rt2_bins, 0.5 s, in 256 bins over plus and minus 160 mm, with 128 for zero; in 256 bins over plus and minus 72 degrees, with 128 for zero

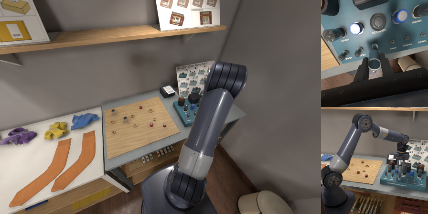R 418 -381 1017, 0 0 -100, -3 -100 0, 27. Base. Camera 16 121 1567, 65 -26 -72, -37 -93 0

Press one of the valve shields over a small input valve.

0 128 126 116 128 128 128 218 128 128 128
